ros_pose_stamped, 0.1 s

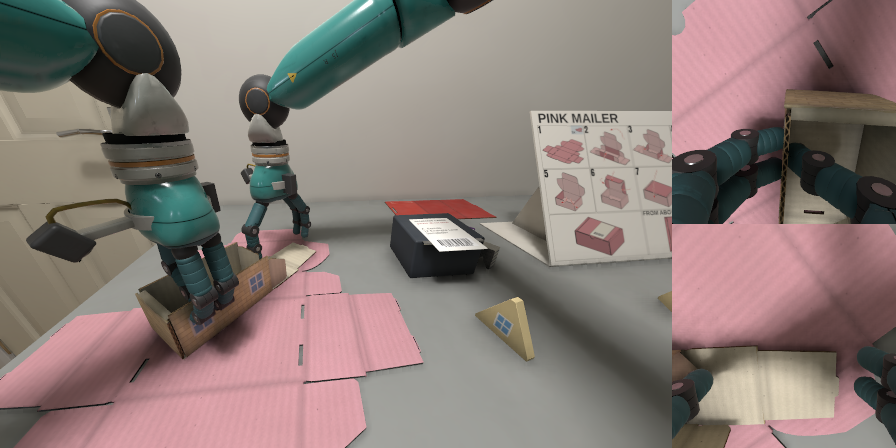R 516 -257 838, 0 0 -100, 22 -98 0, 99, tips 0 -58 145, 12 58 146, -12 57 147. L 418 -95 858, 0 0 -100, 97 23 0, 0, tips 0 8 144, 12 -6 145, -12 -6 145. Base. Head -45 25. Camera 172 -65 1050, 64 -64 -42, -71 -71 0
right_pose: {position: {x: 0.5156, y: -0.2573, z: 0.8376}, orientation: {x: -0.994, y: -0.112, z: -0.001, w: 0.002}}
right_gripper: {position: 0.0988}
right_thumb: {thumb_x: 0.0000, thumb_y: -0.0584, thumb_z: 0.1454}
right_index: {index_x: 0.0115, index_y: 0.0578, index_z: 0.1465}
right_middle: {middle_x: -0.0115, middle_y: 0.0572, middle_z: 0.1471}
left_pose: {position: {x: 0.4176, y: -0.0951, z: 0.8581}, orientation: {x: -0.622, y: -0.783, z: 0.002, w: 0.001}}
left_gripper: {position: 0.0000}
left_thumb: {thumb_x: 0.0000, thumb_y: 0.0079, thumb_z: 0.1439}
left_index: {index_x: 0.0115, index_y: -0.0059, index_z: 0.1451}
left_middle: {middle_x: -0.0115, middle_y: -0.0060, middle_z: 0.1447}
base: {forward: 0.0000, left: 0.0000, turn_left: 0.000}
head: {pan: -0.785, tilt: 0.437}

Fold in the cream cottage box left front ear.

right_pose: {position: {x: 0.5057, y: -0.2503, z: 0.8386}, orientation: {x: -0.994, y: -0.112, z: -0.001, w: 0.002}}
right_gripper: {position: 0.0996}
right_thumb: {thumb_x: 0.0000, thumb_y: -0.0587, thumb_z: 0.1453}
right_index: {index_x: 0.0115, index_y: 0.0581, index_z: 0.1468}
right_middle: {middle_x: -0.0115, middle_y: 0.0576, middle_z: 0.1470}
left_pose: {position: {x: 0.4177, y: -0.0941, z: 0.8482}, orientation: {x: -0.622, y: -0.783, z: 0.001, w: 0.003}}
left_thumb: {thumb_x: 0.0000, thumb_y: -0.0117, thumb_z: 0.1332}
left_index: {index_x: 0.0115, index_y: 0.0093, index_z: 0.1382}
left_middle: {middle_x: -0.0115, middle_y: 0.0082, middle_z: 0.1386}
base: {forward: 0.0000, left: -0.0001, turn_left: 0.000}
